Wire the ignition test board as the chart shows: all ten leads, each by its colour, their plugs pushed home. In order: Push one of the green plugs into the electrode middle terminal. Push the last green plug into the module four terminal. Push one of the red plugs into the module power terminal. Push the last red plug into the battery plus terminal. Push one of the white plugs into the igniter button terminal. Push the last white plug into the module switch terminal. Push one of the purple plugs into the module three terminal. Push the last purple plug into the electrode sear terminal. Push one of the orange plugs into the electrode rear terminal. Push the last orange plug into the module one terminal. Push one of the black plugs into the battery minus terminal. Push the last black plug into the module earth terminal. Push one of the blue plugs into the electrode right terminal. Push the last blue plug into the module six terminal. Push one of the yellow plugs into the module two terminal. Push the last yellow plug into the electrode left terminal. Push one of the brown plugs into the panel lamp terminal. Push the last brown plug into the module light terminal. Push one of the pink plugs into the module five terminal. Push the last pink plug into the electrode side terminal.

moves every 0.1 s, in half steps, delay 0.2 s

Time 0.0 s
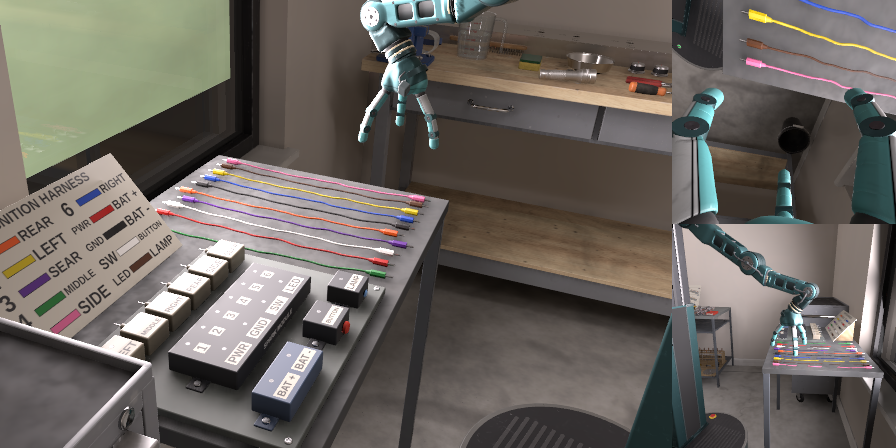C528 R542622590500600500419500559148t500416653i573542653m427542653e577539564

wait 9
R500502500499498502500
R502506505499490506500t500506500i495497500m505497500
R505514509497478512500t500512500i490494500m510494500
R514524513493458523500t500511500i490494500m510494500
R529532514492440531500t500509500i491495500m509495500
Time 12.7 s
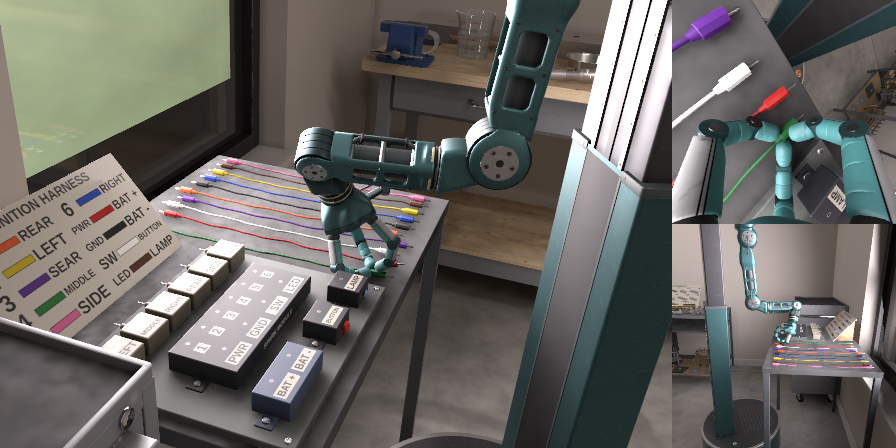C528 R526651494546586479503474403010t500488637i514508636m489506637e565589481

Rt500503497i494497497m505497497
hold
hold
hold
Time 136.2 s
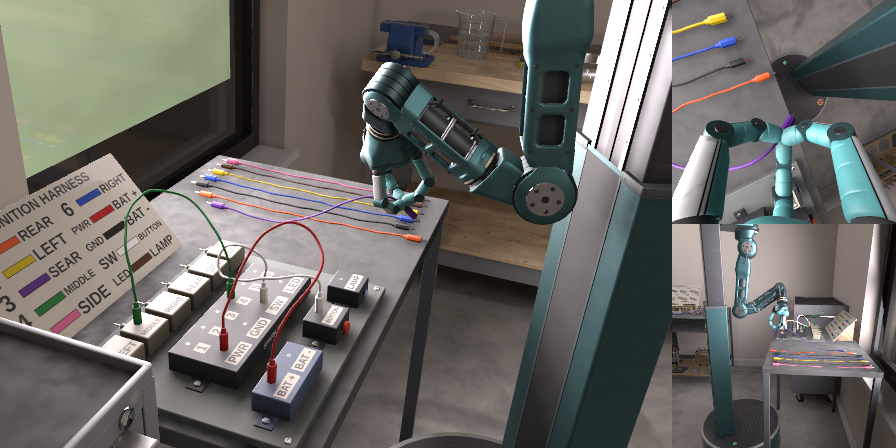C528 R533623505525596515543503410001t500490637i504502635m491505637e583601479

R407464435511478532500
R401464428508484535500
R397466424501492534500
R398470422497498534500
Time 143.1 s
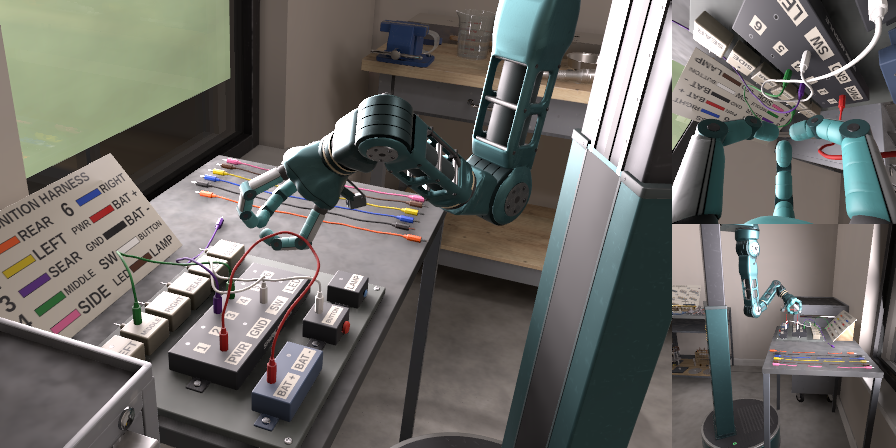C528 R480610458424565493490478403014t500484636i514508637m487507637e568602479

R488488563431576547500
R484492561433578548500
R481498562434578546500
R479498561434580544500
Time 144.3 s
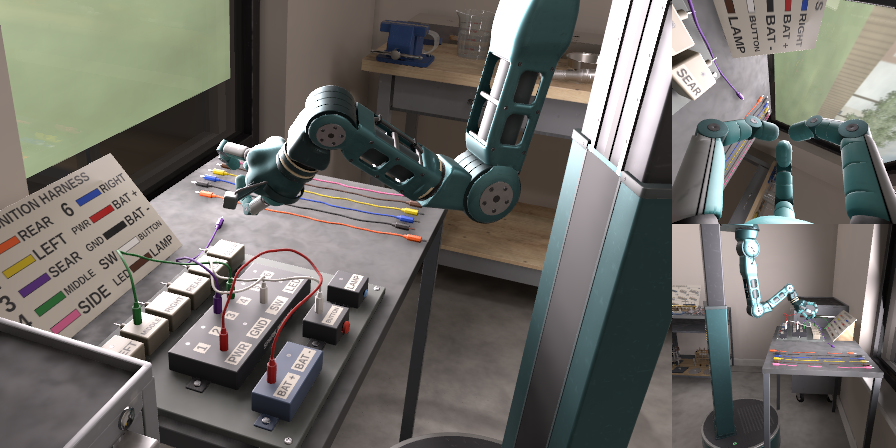C528 R468609500455541579520418554014t500484636i513508637m487507637e557601477

R471522566434586530500
R471530566435584529500
R474544563439578526500
R478556556445568522500
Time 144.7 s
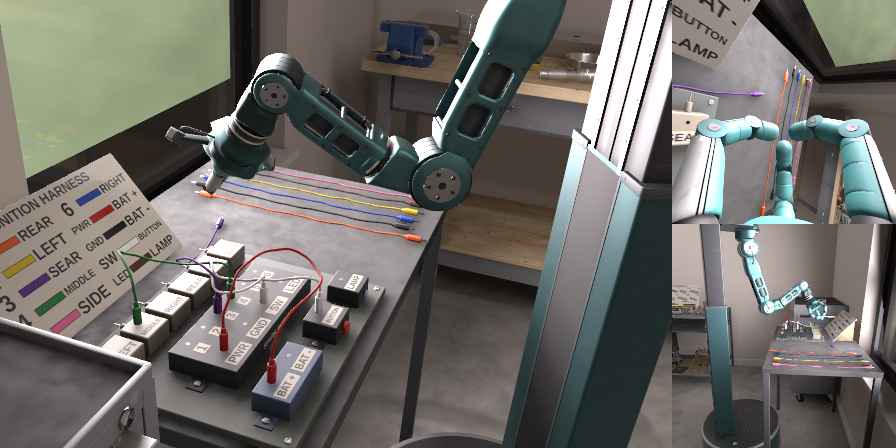C528 R463614512487568572564450559014t500484636i513508637m487507637e540596480

R486562538462546515500
R493560519480524508500
R499548506493508505500
R500530500
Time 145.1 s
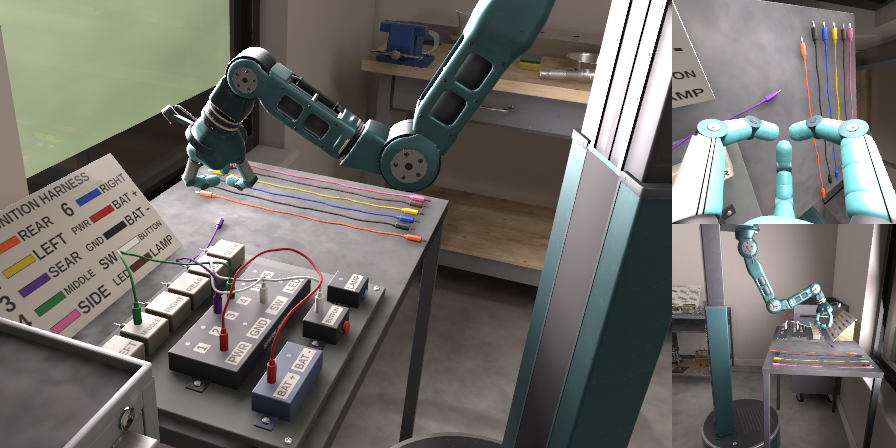C528 R460626520501585552587473542014t500484636i513508637m487507637e535594486

R501514498500500500500
hold
hold
hold
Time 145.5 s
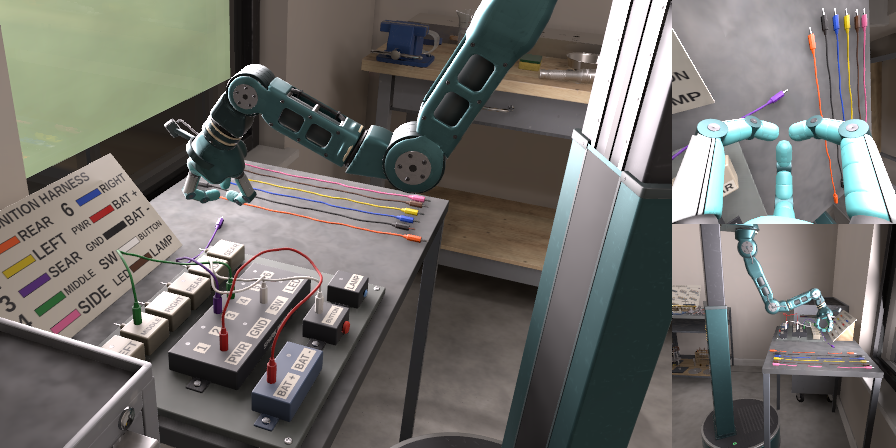C528 R460630520501586551587474541014t500484636i513508637m487507637e537595486

R495510506
R489522513
R487536518500502500500
R484546519
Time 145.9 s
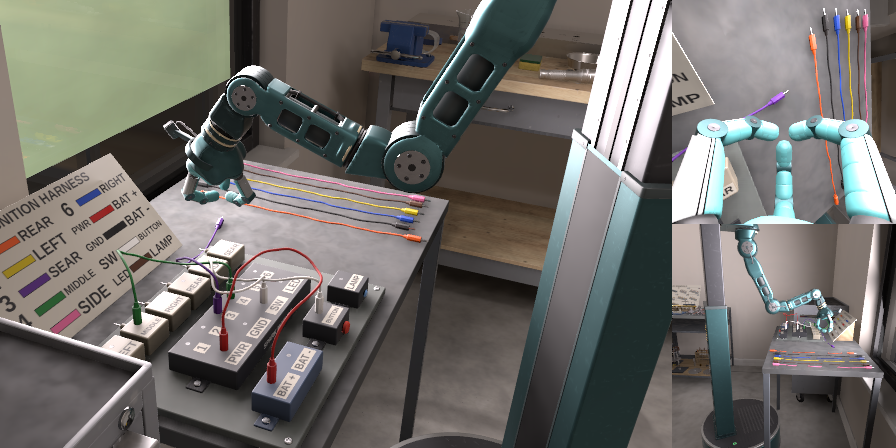C528 R459632521501586551587474541014t500484636i513508637m487507637e536594487

R483556521501502503500
R483560521501502503500
R490554520
R496540518
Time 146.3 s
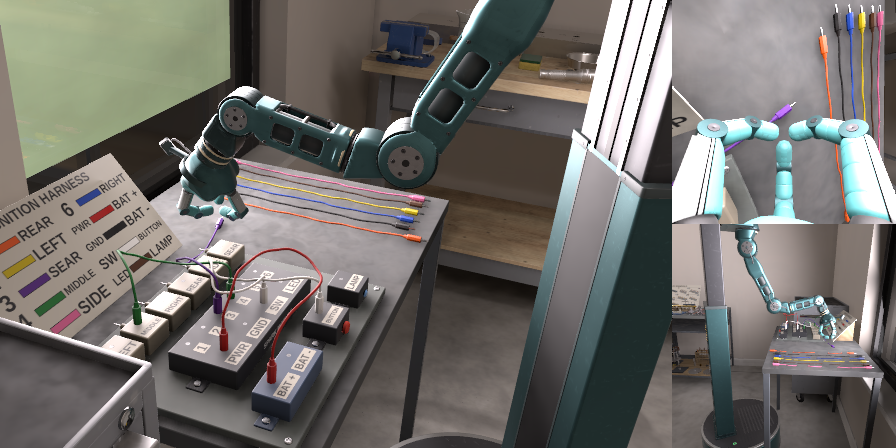C528 R455643525502586551588474540014t500484636i513508637m487507637e534594488

R501530516
R502522514
R501514512
R500506509
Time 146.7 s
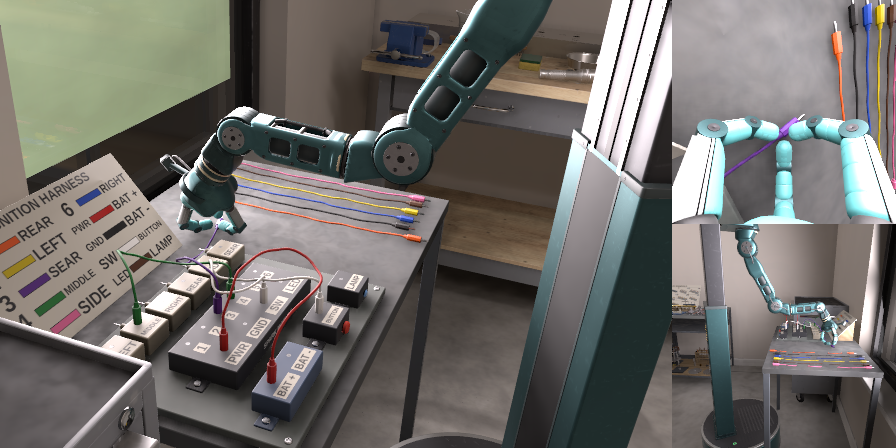C528 R455651529502586551588474540014t500484636i513508637m487507637e533593490

hold
hold
hold
Rt500505500i496497500m504498500
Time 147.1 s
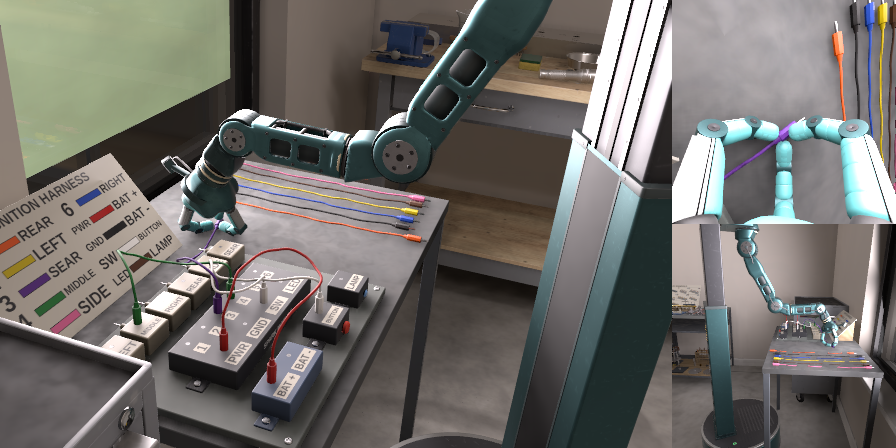C528 R455651530501586551588475540014t500484636i513508636m487507636e533593490

hold
Rt500505500i500500499m500500499
Rt500501498i498499498m503498497
Rt500502497i497498498m505497496
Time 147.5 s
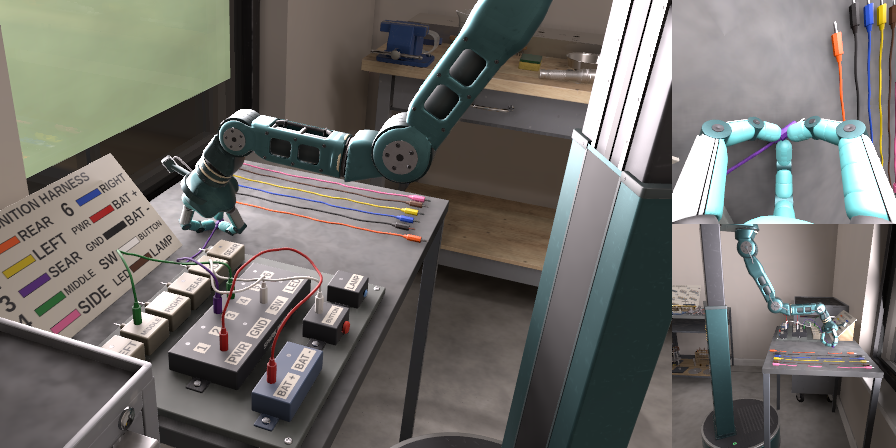C528 R455651530501586551588475540009t500488637i511506636m488507637e533593490

hold
Rt500503498
Ri498499500
Ri498499500
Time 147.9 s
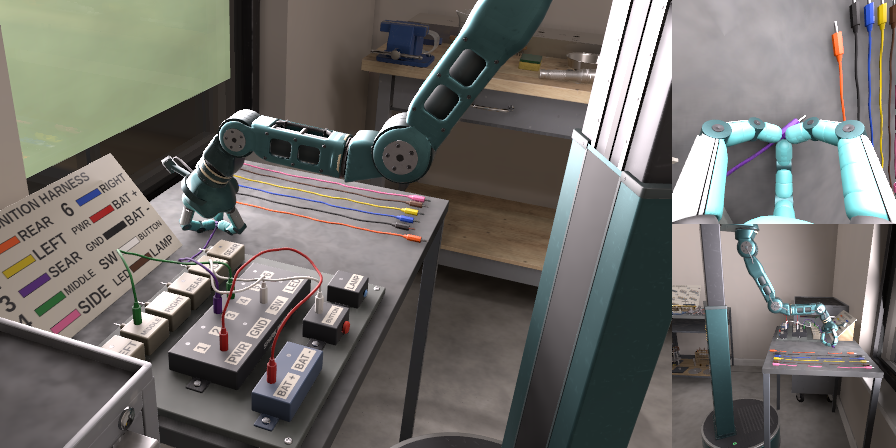C528 R455651530501586552588475540006t500488636i510505634m490506635e533593490

R500498500t500504497m505497497
R500490500t500505497i497498499
R500476500t500505496i496498499m506496496
R500462500t500506496i496498499m507495495
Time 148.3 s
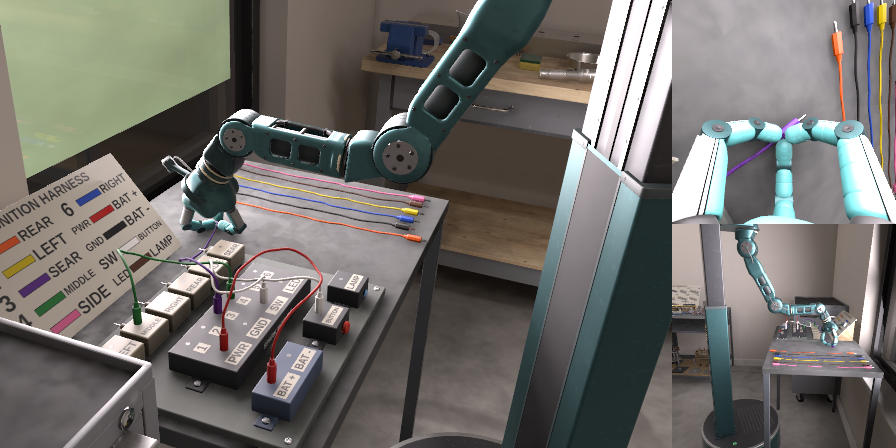C528 R455650530501586551588475540004t500489636i508505634m490506636e533593490

R500452500t500503498i497498499m505497497
R500454500t500504498i497498498m507496496
R500462500t500505497i496498498m507496495
R500474500
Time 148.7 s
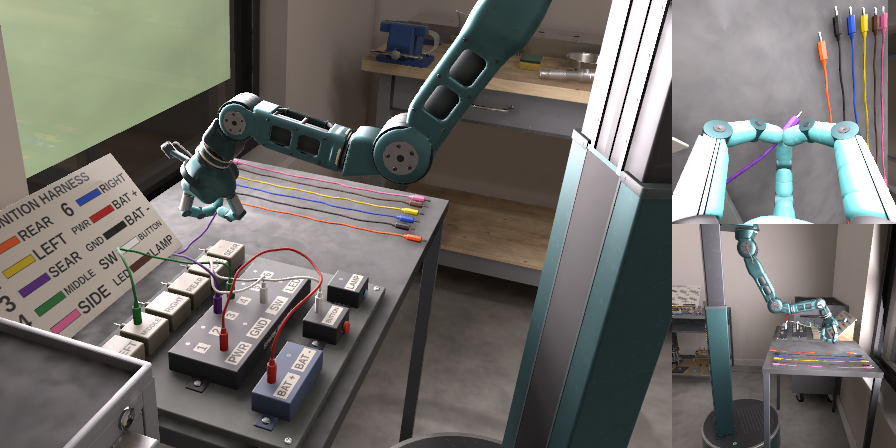C528 R455642530501586551588475540002t500489636i506503633m491505636e533593490

Rt500506497
Rm508496495
hold
hold
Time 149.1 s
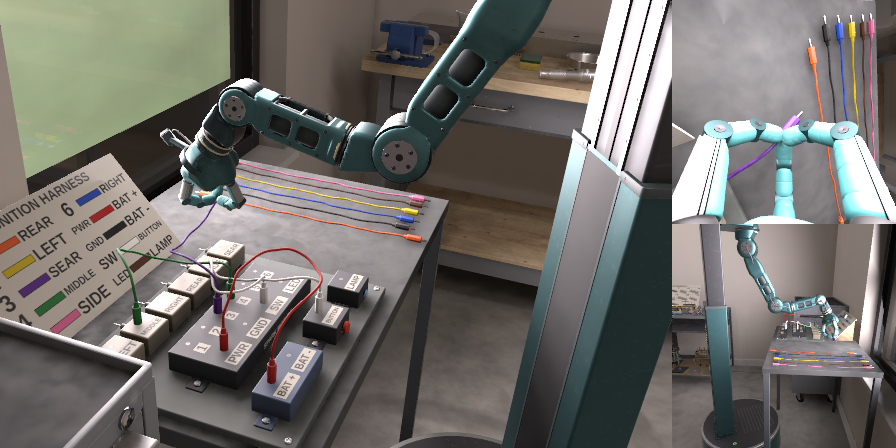C528 R455638530501586551588475540001t500490636i506503634m491505636e533593490

hold
Rt500506496i496498500m508495494
hold
hold
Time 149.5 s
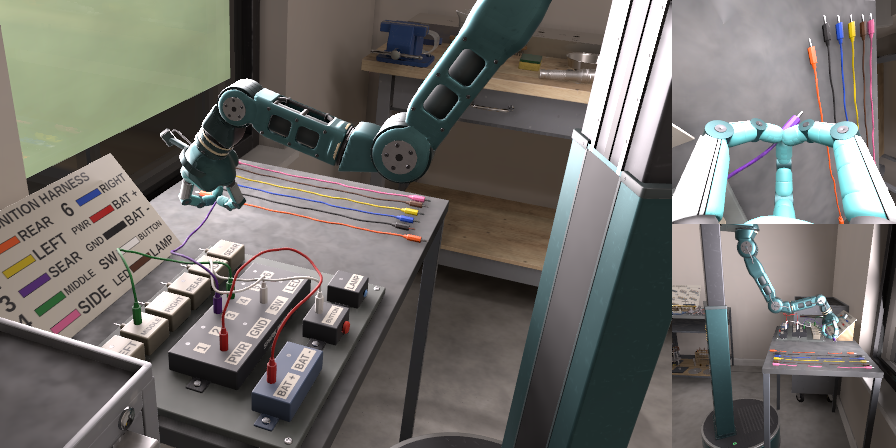C528 R455638530501586551588475540001t500490637i506503635m491505637e533593490

Ri496498500
Ri496498500
Ri496498500
Ri496498500
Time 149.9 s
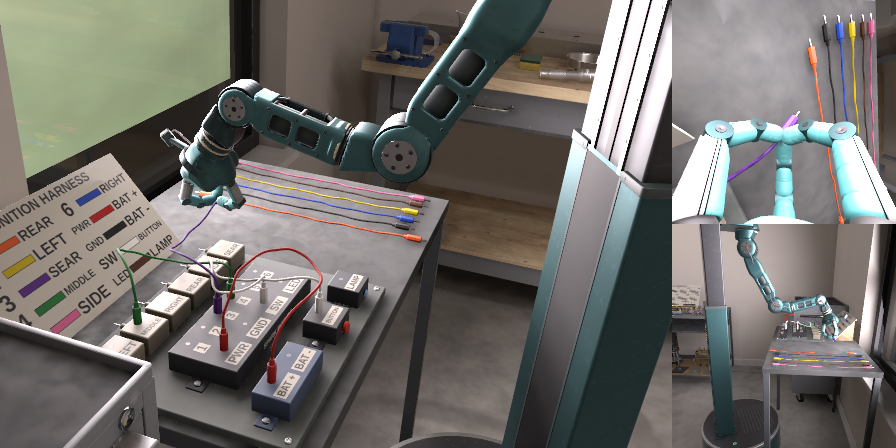C528 R455638530501586551588475540001t500490637i505503636m491505637e533593490

hold
hold
hold
hold
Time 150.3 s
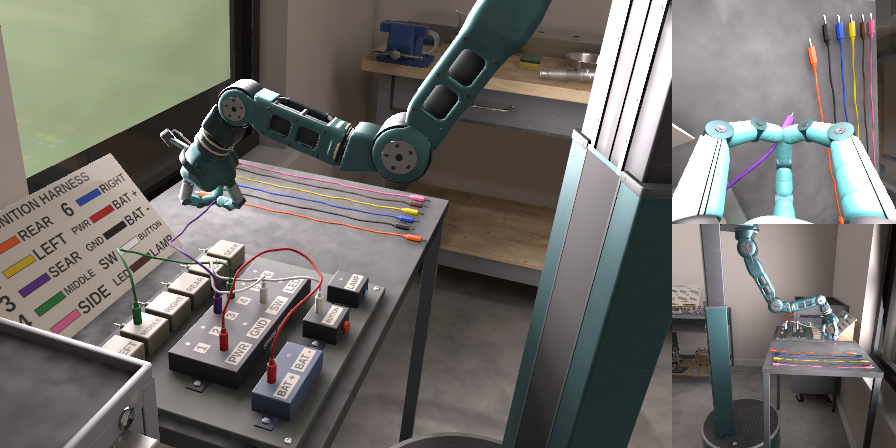C528 R455638530501586551588475540001t500490637i505503637m491505637e533593490

R501486494494498499500t500502499i497498498m503498498
R504474482486496498500t500506496i493496494m507496494
R507462457464490496500t500509494i489494491m511494491
R512460433444484493500t500510492i488493489m513493489
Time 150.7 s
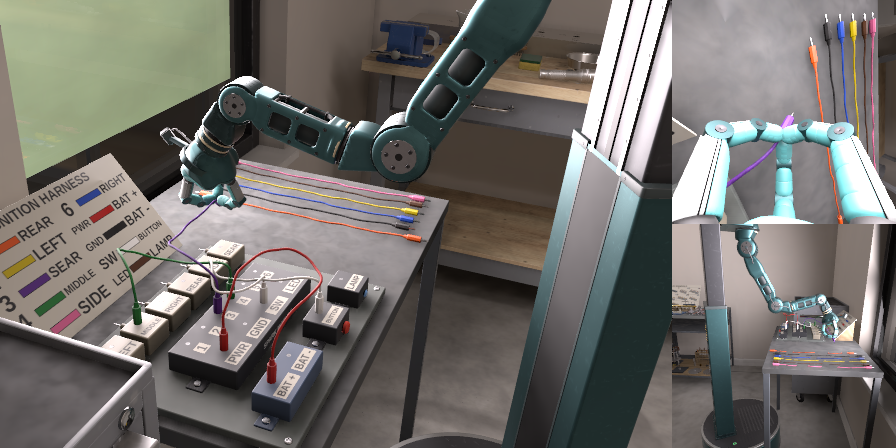C528 R455636528501588548587476542001t500490637i505503637m491505637e532592491

R514458416429478490500t500511492i487492489m514492488
R517464410425476490500t500512490i486492487m516491486
R517472410425476490500i485491486
R514480416429478490500t500513490
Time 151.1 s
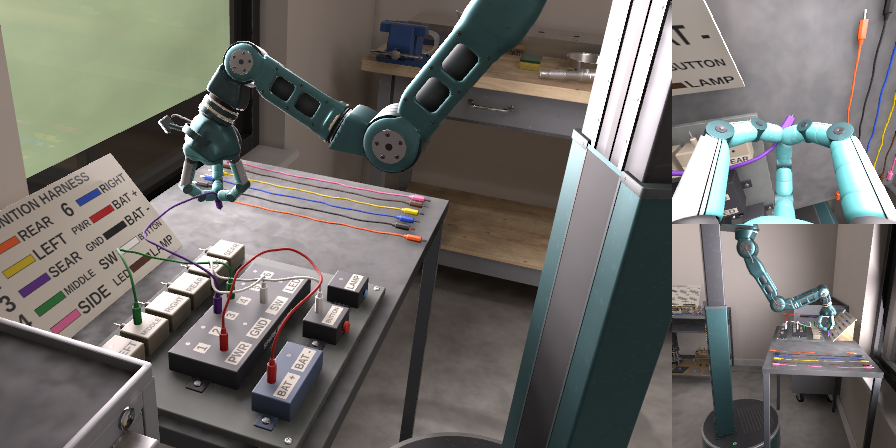C528 R458629511503600505579494561000t500490637i504502636m491505637e529590496

R511494430443482490500
R509506449457488493500
R505514471473494496500t500511492i487492489m515492488
R503516490t500509493i489494491m512493490
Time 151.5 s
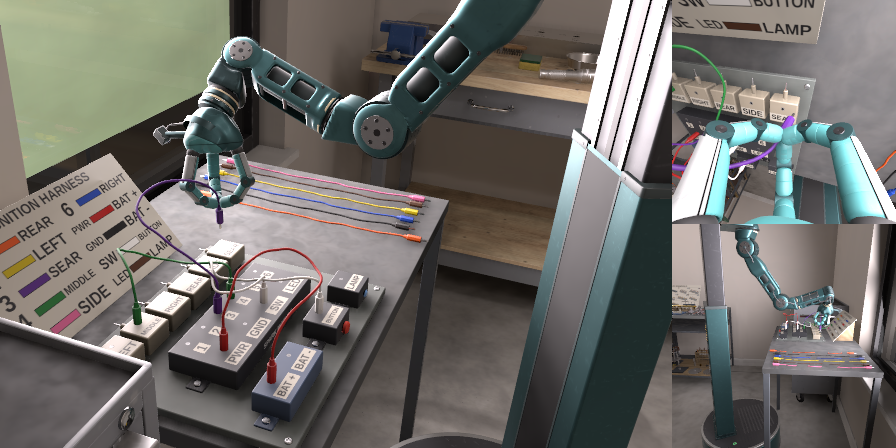C528 R461627496512593466571516569000t500490637i504502636m491505637e526587500

R501512498
hold
hold
hold
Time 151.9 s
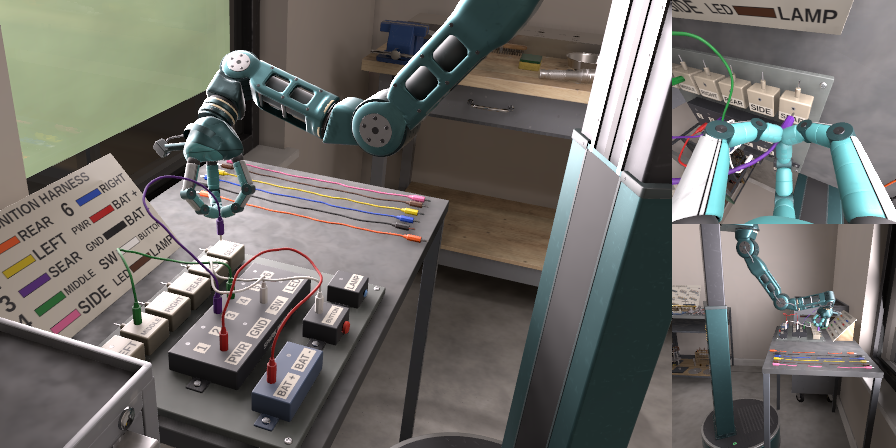C528 R461629494513591462571519568000t500490637i504502636m491505637e526587501

hold
hold
R500502500494500499500
R498506499489500499500
R498508499490500497500
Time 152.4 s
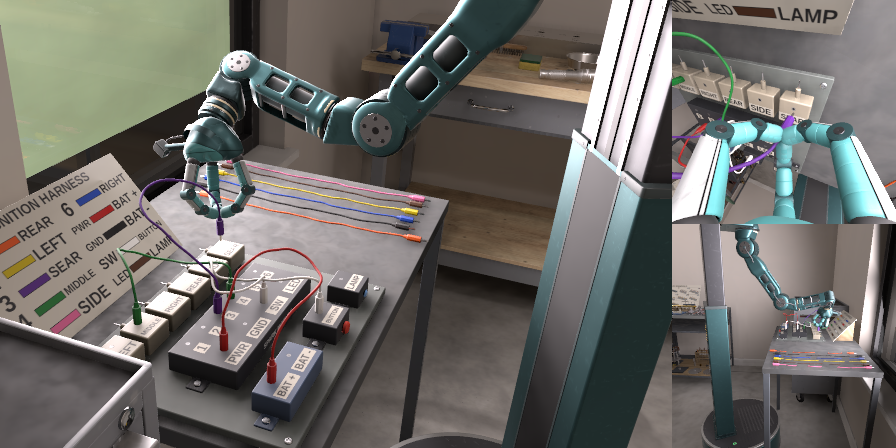C528 R461629494513591460571520568000t500490637i504502636m491505637e526587501

R500510500
R501508498
R504508497
R503508499
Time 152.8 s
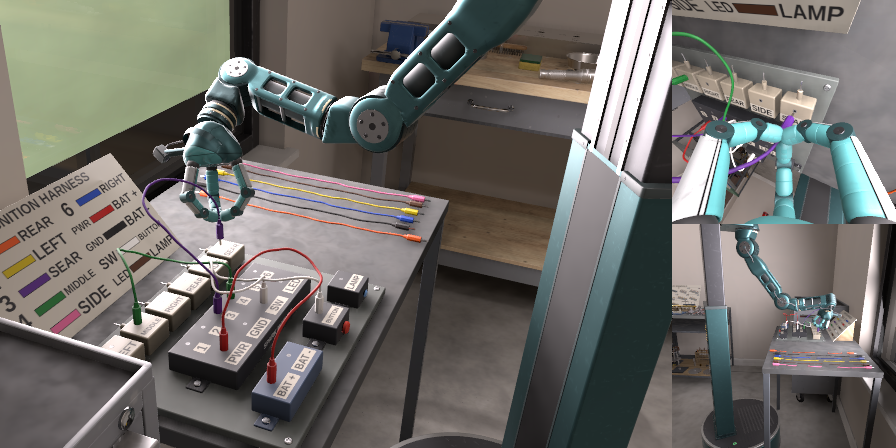C528 R461631494514589456571522567000t500490637i504502636m491505637e525586502

R500510500
R499512502
R500512500
R500510500t500511492i488493489m514492488
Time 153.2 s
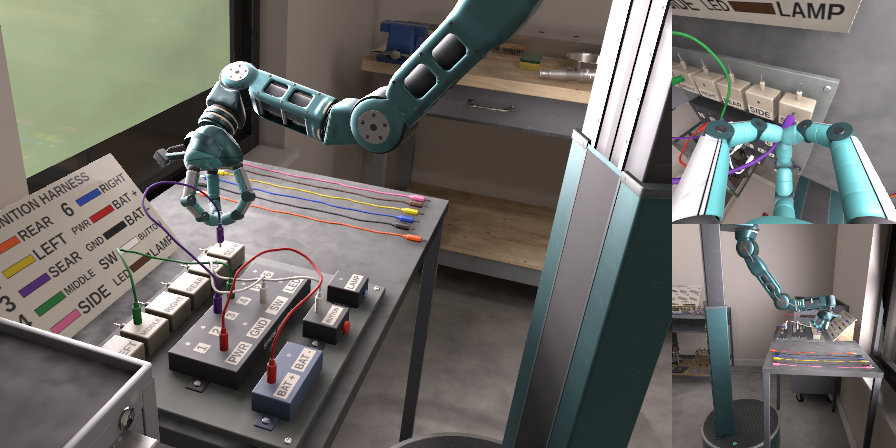C528 R462633494514589456571522567000t500490637i504502636m491505637e525586502

Rt500512491i486492488m515491487
Rt500513490i485491486m517490485
hold
hold
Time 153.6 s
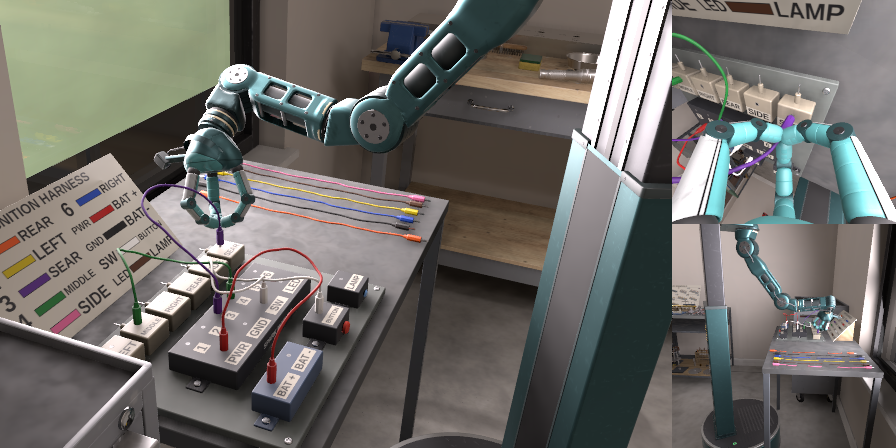C528 R461633494514589456571522567000t500490637i504502636m491505637e525586502

R500510500
R500518500
R500526500
R503530499
R501528498
R501530498
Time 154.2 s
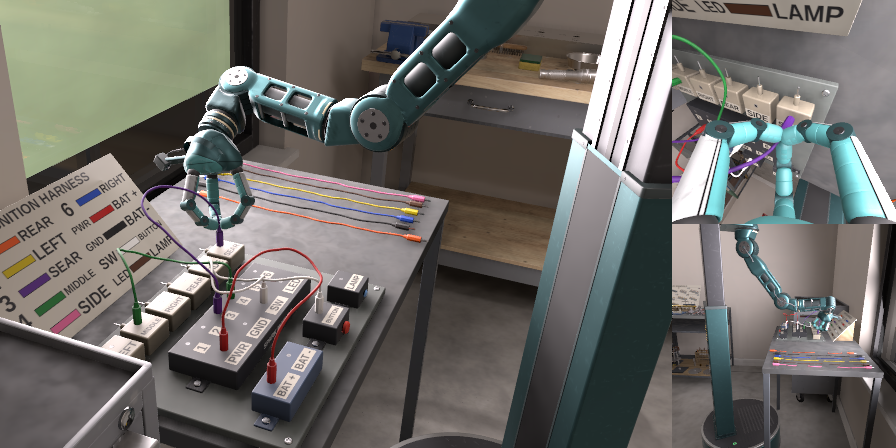C528 R461635494513589456571523567001t500490637i504502636m491505637e525586502

hold
R501530498
hold
hold
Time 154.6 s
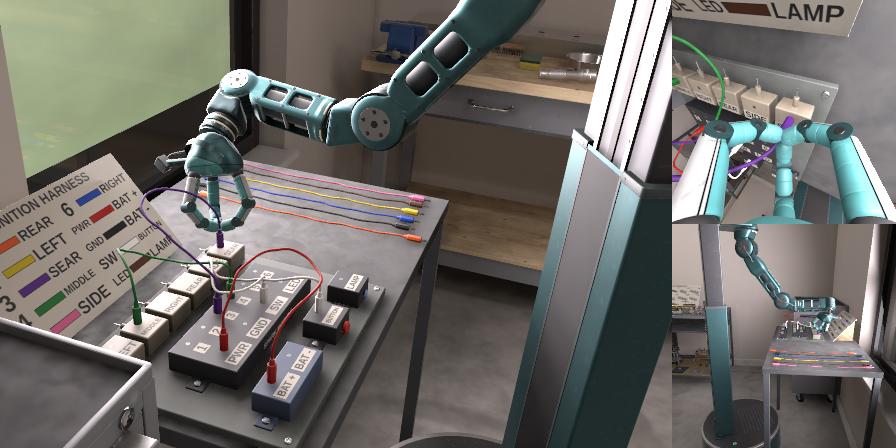C528 R461635494513589456570523567001t500489636i504502635m490506637e525585502

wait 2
R501514498501500498500i485492488m517490486
R500498500500500500500t500511493i488493491m514492489
R497482510t500504496i498499496m506496494
R494464526503498504500t500497499i507504500m498501498
R491438556512490512500t500495500i509505501m496502500
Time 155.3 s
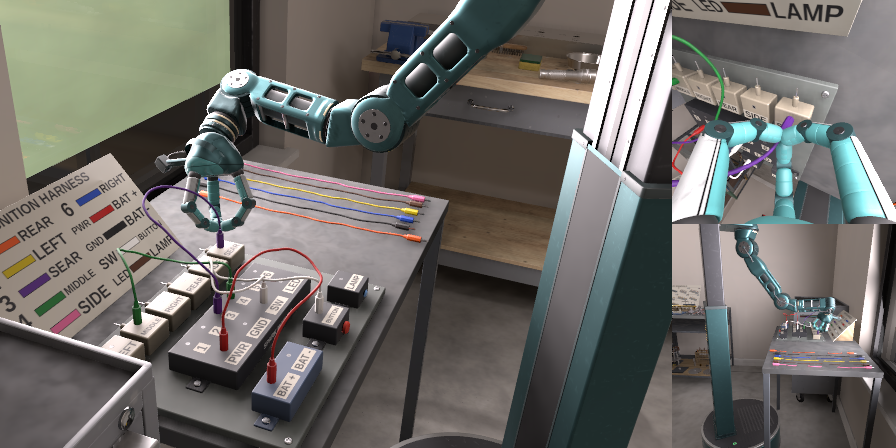C528 R461634494513589456570523567000t500490637i504502636m491505637e525586502

R494428577524480523500t500495501m495503501
R500434589544464539500m497502501
R508452586560450551500
R515472570566448556500
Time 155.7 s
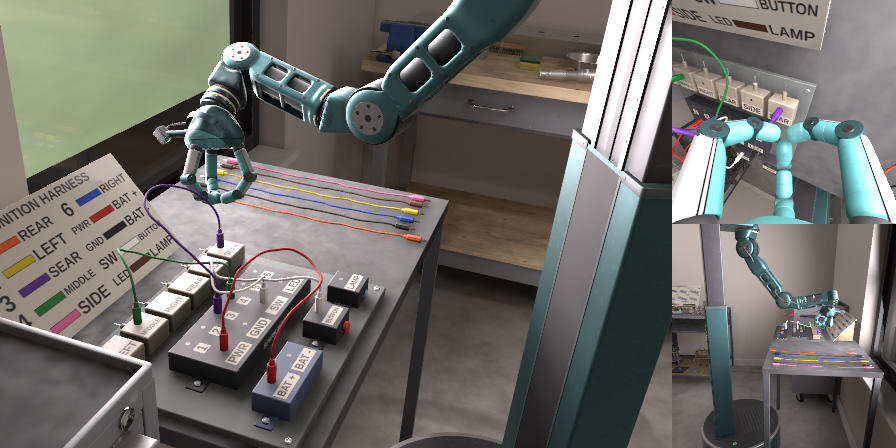C528 R459621509502596473556521580012t500485636i512507636m487507636e524583507

R518484555567450559500
R522492546571446556500
R524496543575438552500
R525502536578430542500
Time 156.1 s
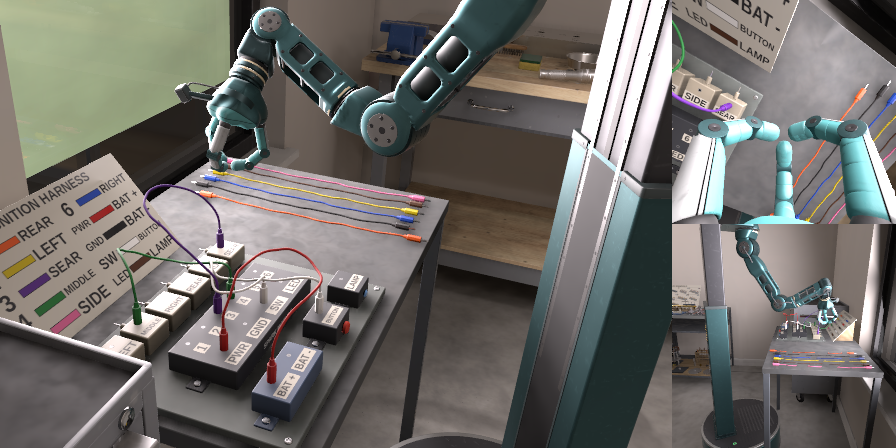C528 R461617522469595509523498597013t500485636i513507637m487508636e536592501

R525506527576424532500
R529506518575420520500
R532506511574418513500
R538508505571416505500
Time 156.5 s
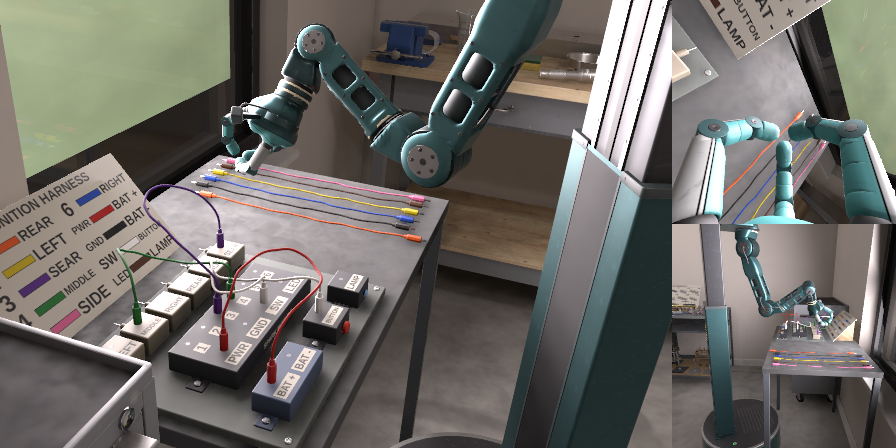C528 R467617530430566528477443579013t500485636i513507637m487508636e551598494

R543508498568414497500
R549508495567412490500
R554510493566410483500
R562510490562408477500
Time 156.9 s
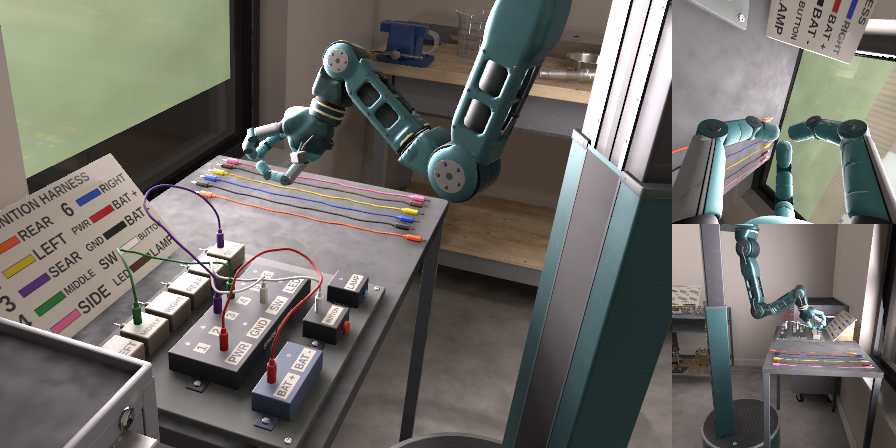C528 R474618530418556514449418527013t500485636i513507637m487508636e559600489

R570510489559406471500
R578512491553406463500
R583514493550408455500
R591516495545408448500
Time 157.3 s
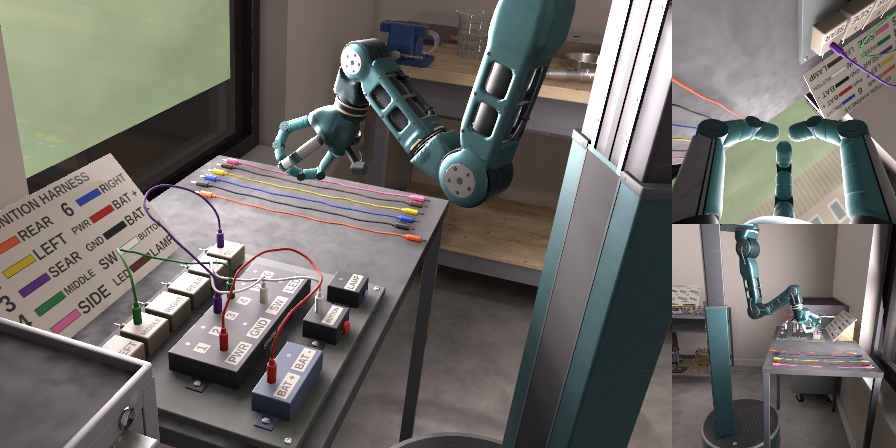C528 R488620528428569488442432455013t500485636i513507637m487508636e561601488

R595516497538410440500
R602520500528414433500
R607524503518416426500
R607530507504426422500
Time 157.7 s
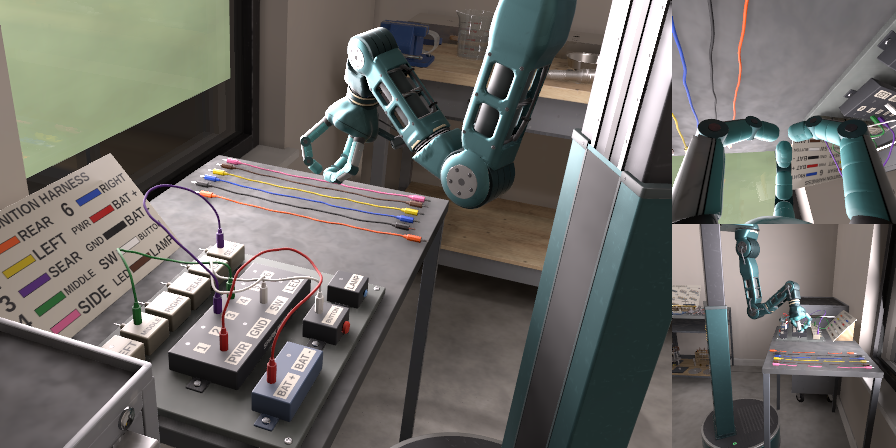C528 R508624528471594480469471409013t500485636i513507637m487508636e561601487

R598532509494440424500
R576536508488458437500
R553538505489472455500
R528532502492486476500
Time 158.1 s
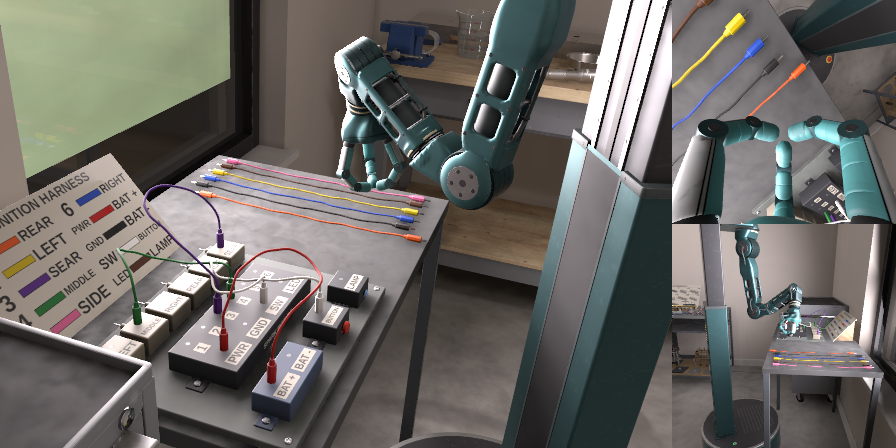C528 R531630530532593482504480402013t500485636i513507637m487508636e561601487

R511524501498494490500
R503514499
hold
hold
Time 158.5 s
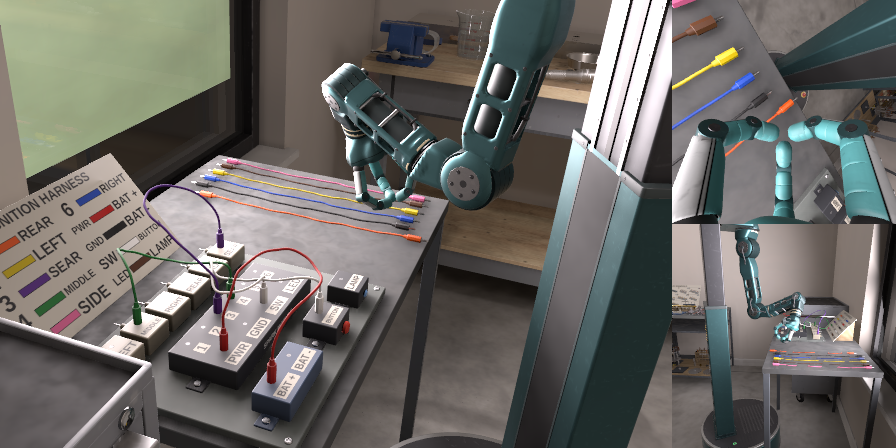C528 R537636530549586482509474404013t500485636i513507637m487508636e561601486

hold
R491510505499508502500
R483524507499518502500
R477538511500524500500
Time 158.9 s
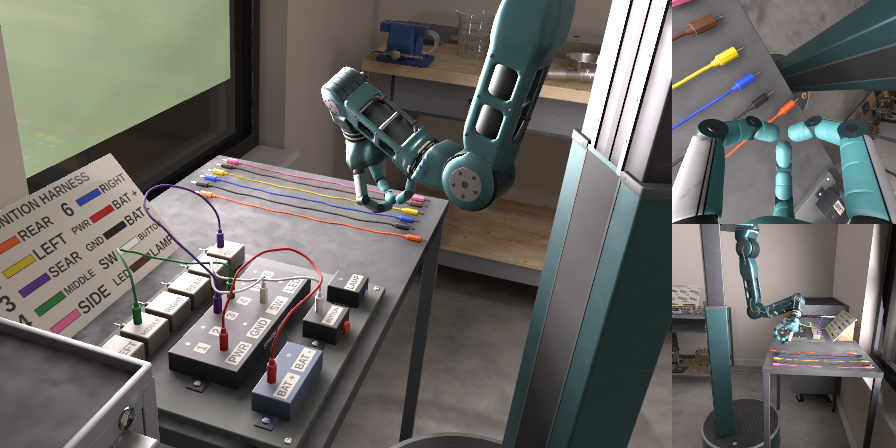C528 R536637530548586481508474404013t500485636i513507637m487508636e561601487

R478548509500526500500
R492546503500518500500
R508538497
R517528493
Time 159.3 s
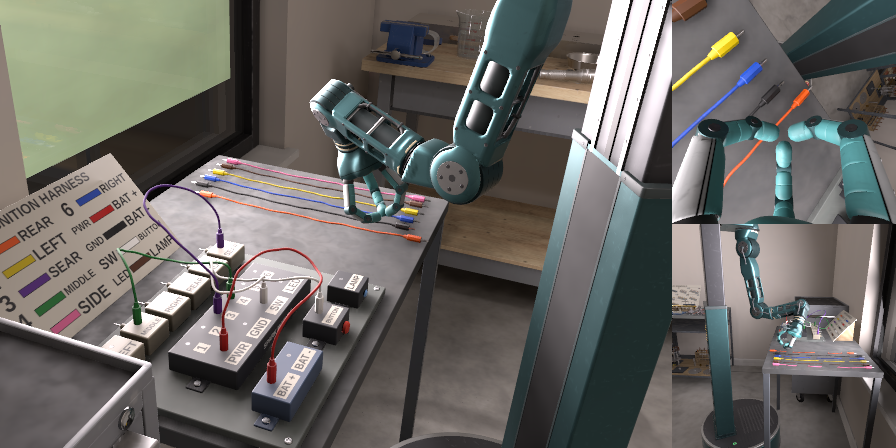C528 R532646532544586473492474404013t500485636i513507637m487508636e557600490

R516520494
R517512493
R520504492
R522500491
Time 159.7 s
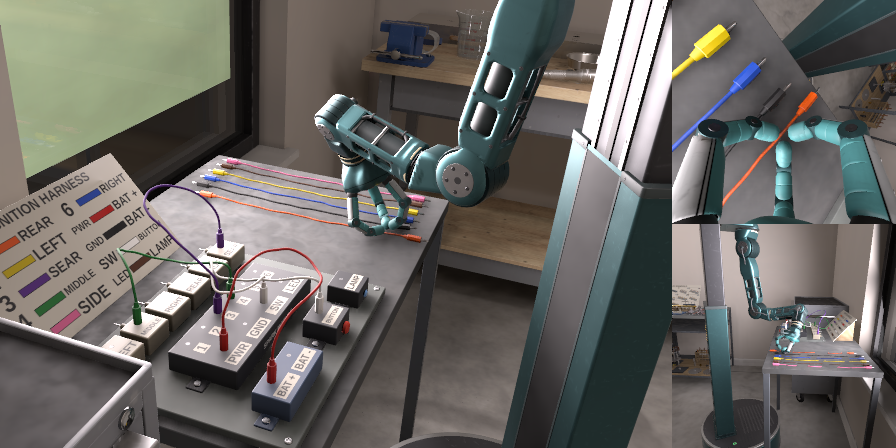C528 R536651531544586473492474404013t500485636i513507637m487508636e560601488

R525500490
R525500490
R525500490
R522500491
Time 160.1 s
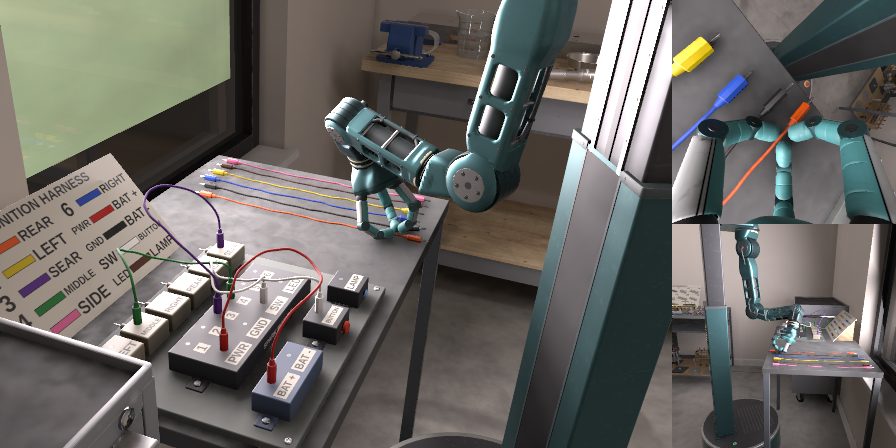C528 R540650529544586473492474404013t500485636i513507637m487508636e564601485

R520502492
R516504494
R511506496
hold
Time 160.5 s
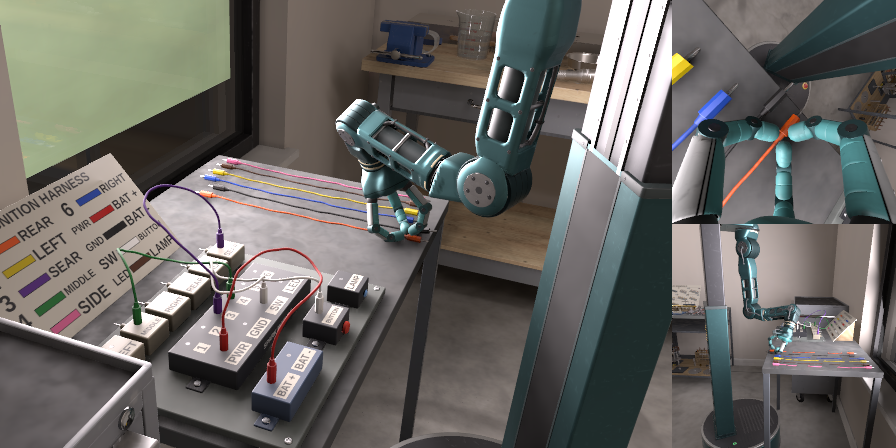C528 R544651527544586473492474404013t500485636i513507637m487508636e567602482

Rt500499501
hold
hold
Rt500502501m502499500
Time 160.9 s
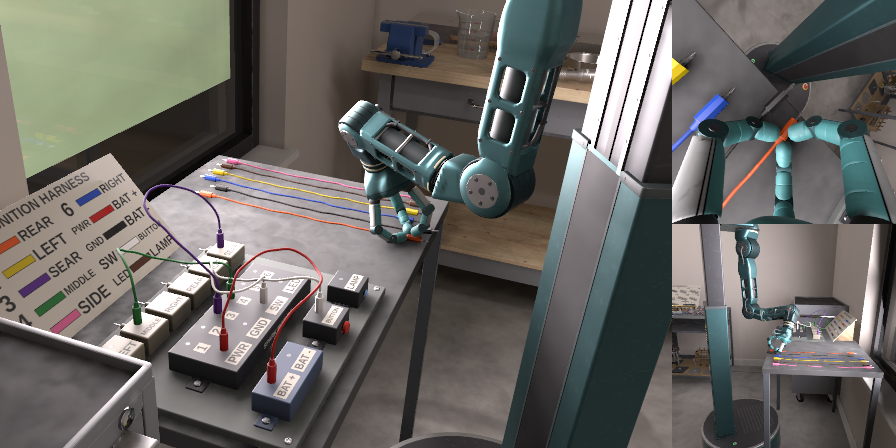C528 R545651527544586474492475404013t500485636i513507637m487508636e568602482

Rt500505500m504498500
Rt500505500
Rt500502500m502499500
Rt500502498i495497497m504498497
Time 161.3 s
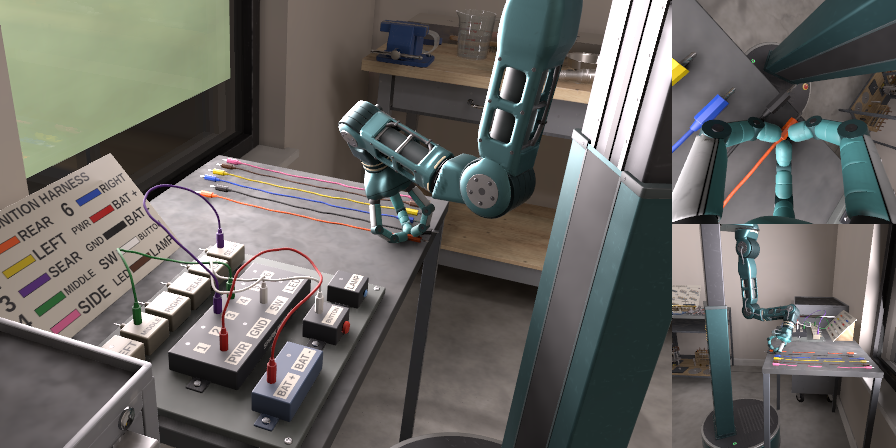C528 R545651527544586474492475404008t500489636i513507637m489506637e568602482

R501502498t500503498i494496497m505497497
Rt500503498m505497496
R501502498t500504498i495497498m506497496
Rt500505497m507496495
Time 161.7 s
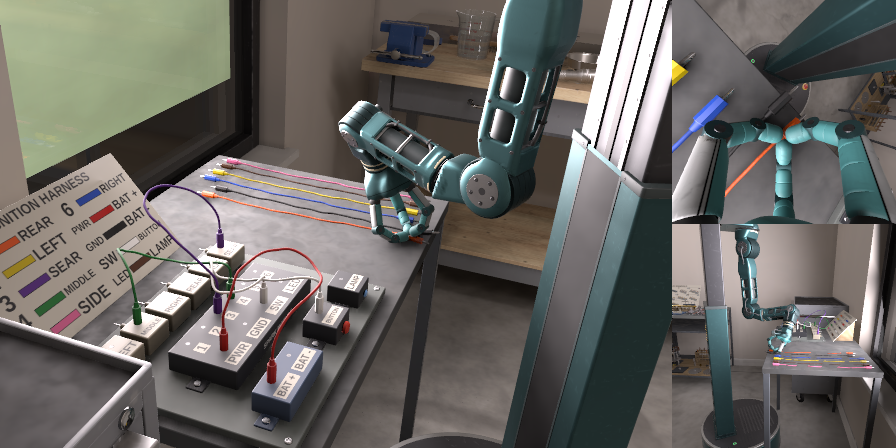C528 R545651527544586474492475404004t500489636i508505633m490506637e568602482

R501500498i496498499
R501494498t500506496i497498498m508495494
R500484500
R500472500t500507495i495497497m509495493
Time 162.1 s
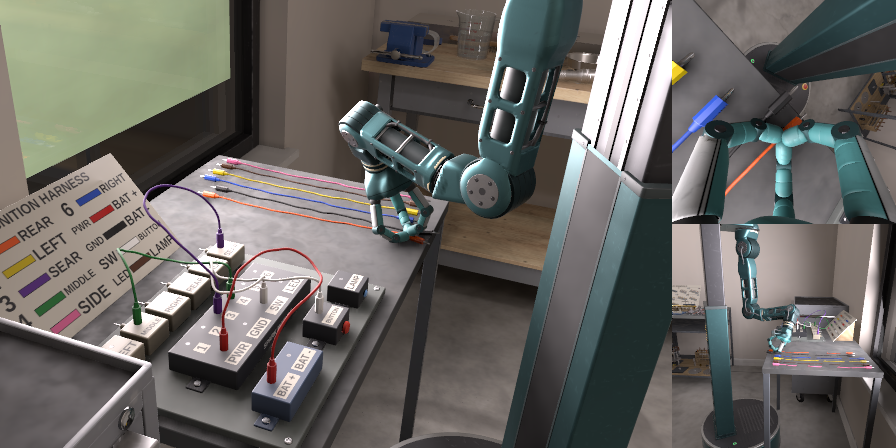C528 R545651527544586473492474404002t500490636i506503633m491505636e568602482

R500458500t500506496i497498498m508495494
R500452500
R499456502
R500466500
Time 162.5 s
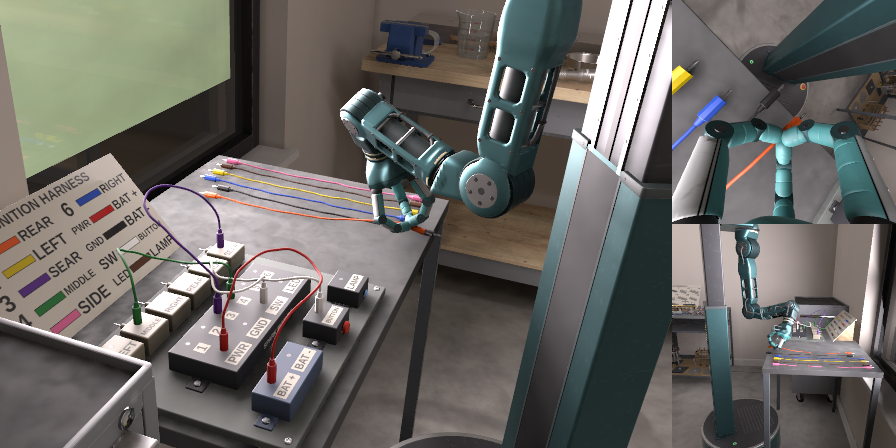C528 R545643527544586473492474404001t500490636i506503633m491505637e567602482

R500480500
hold
hold
hold
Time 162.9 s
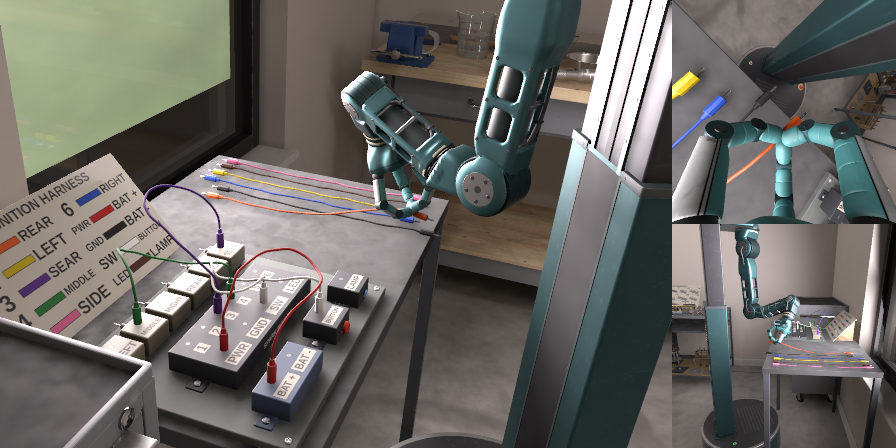C528 R545638527544586473492474404001t500490636i506503633m491505637e566602483

Ri496498500
hold
Ri496498500
Ri496498501
hold
